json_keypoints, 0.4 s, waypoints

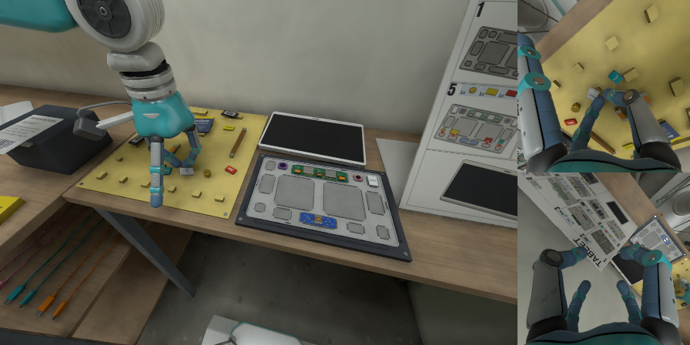R 442 -182 382, 10 -26 -96, 1 97 -26, 60, tips 0 -37 123, 36 0 123, 0 36 123, -36 0 123. L 375 212 20, 0 0 -100, -17 98 0, 2, tips 0 8 123, 95 0 109, 0 -8 123, -93 0 111. Base. Head 13 46. Camera 156 18 258, 68 16 -72, 22 -97 0
{"right": {"points": [429.3, -150.9, 497.0, 441.0, -220.2, 391.9, 442.2, -143.1, 371.4], "thumb": [0.0, -36.8, 123.0], "index": [36.4, 0.0, 122.7], "middle": [0.0, 36.4, 122.7], "ring": [-36.4, 0.0, 122.7]}, "left": {"points": [375.9, 211.7, 140.4, 373.4, 222.8, 20.5, 377.3, 200.8, 20.4], "thumb": [0.0, 8.1, 123.1], "index": [95.5, 0.0, 109.3], "middle": [0.0, -7.7, 122.8], "ring": [-93.4, 0.0, 111.1]}, "base": [0.0, 0.0, 0.000], "head": [0.227, 0.797]}

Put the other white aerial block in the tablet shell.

{"right": {"points": [428.3, -150.7, 497.5, 440.1, -220.0, 392.4, 441.2, -143.0, 371.9], "thumb": [0.0, -36.4, 122.6], "index": [36.8, 0.0, 122.8], "middle": [0.0, 36.8, 122.8], "ring": [-36.8, 0.0, 122.8]}, "left": {"points": [357.9, 204.3, 142.4, 356.9, 215.0, 22.4, 360.5, 192.7, 22.5], "thumb": [0.0, 7.8, 122.6], "index": [96.2, 0.0, 108.9], "middle": [0.0, -8.0, 123.0], "ring": [-93.9, 0.0, 110.3]}, "base": [0.1, 0.0, -0.001], "head": [0.224, 0.795]}
